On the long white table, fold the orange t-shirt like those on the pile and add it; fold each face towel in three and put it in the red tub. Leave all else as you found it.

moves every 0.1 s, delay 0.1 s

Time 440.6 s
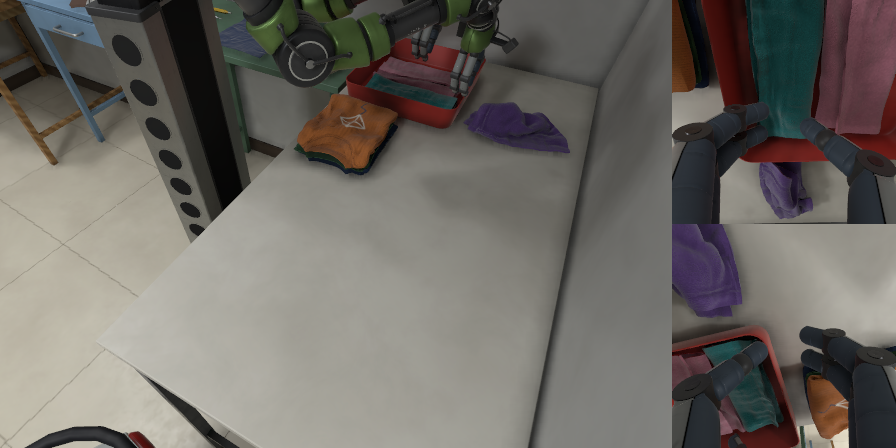C549 R576618463500600500439500421028t500477645i512522646m488522647e484578423 L561620510500600500558500581028t500523645i512479646m488478646e471592513

R500492442500513500500 L539498478499511498500
R500493440500514500500 L542498476499513498500
R499492440500515500500 L544497475499514497500
R497493440499516500500 L546497474499515497500
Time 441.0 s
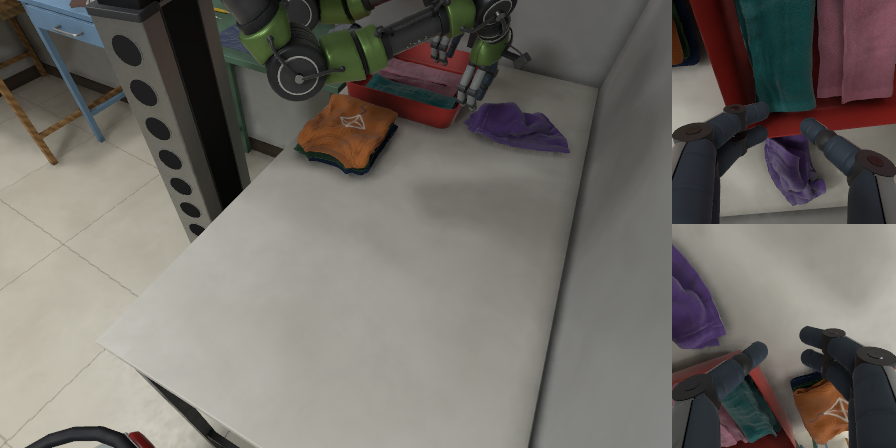C549 R577615445500600500429500429028t500477645i512522646m488522647e482580416 L574619503501600500567500574028t500523645i512479646m488478646e482591510

R496493441499516500500 L547498474499515497500
R494494443499516500500 L547498474499515496500
R492495446500515500500 L547498474499515496500
R490494449500514500500 L546498475499515496500
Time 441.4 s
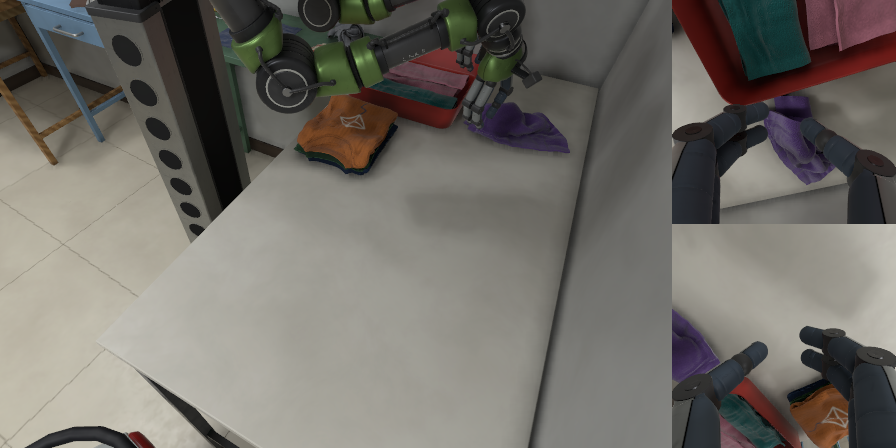C549 R576614426500600500418500443028t500477645i512522646m488522647e479582410 L589619495503600498579498562028t500523645i512479646m488478646e494589507

R487495451500514500500 L545499476499515496500
R486495453499513500500 L543500477500515496500
R486495455499513500500 L543501478500515496500
R485496457499512500500 L543502479500515496500
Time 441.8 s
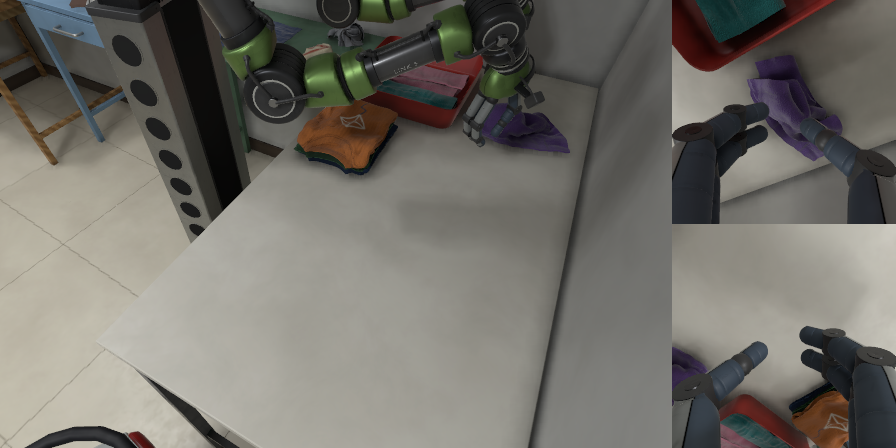C549 R573612409500600500410500457028t500477645i512522646m488522647e475584406 L605619487507600497588496548028t500523645i512479646m488478646e505585503

R485496458500512500500 L543502480500514496500
R485496460500511500500 L542503481500514495500
R486497463500510500500 L541504483501513495500
R486497466500509500500 L538505484501512495500
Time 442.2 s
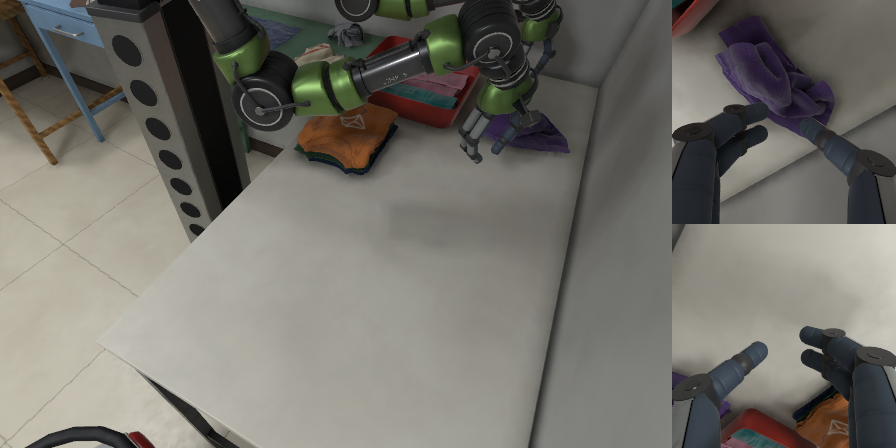C549 R569611395500600500405500469028t500477645i512522646m488522647e472585402 L619620480510599496594492532028t500523645i512479646m488478646e515580500

R487497470499509500500 L535504486501511496500
R488497473499508500500 L531504487501511496500
R489498477499507500500 L527503489501510496500
R489499480500506500500 L524503491501509496500
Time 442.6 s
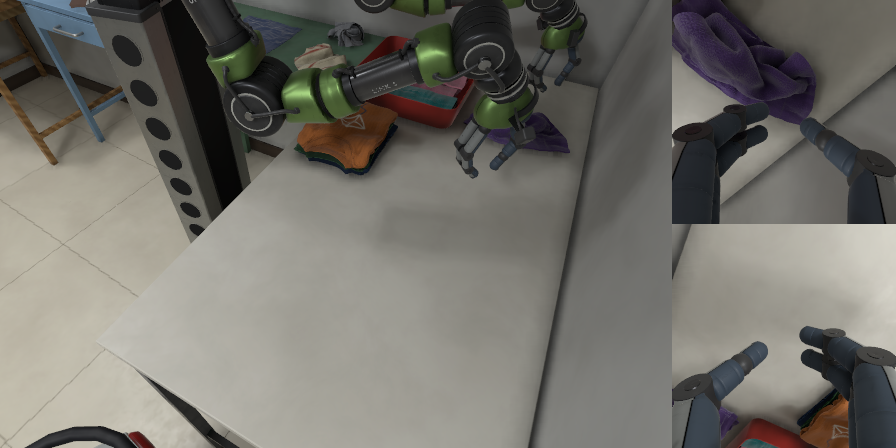C549 R565610385500600500402500479028t500477645i512522646m488522647e469586400 L632622475513599496597488519028t500523645i512479646m488478646e524574498

R490499483500505500500 L520503492500507497500
R491498486500504500500 L517503493500506497500
R494498490500503500500 L513501495500504498500
R496499494
